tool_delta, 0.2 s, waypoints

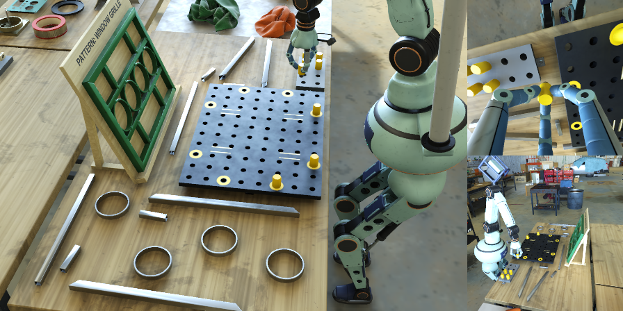R 227 987 1562, 1 100 1, -78 1 -62, 18, tips 0 -16 144, 14 9 144, -15 9 144. Base. Camera 1098, 0 67 75, 100 1 0

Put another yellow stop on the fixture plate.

R509552503499500500501t500526483i467481471m533480471 B500500500
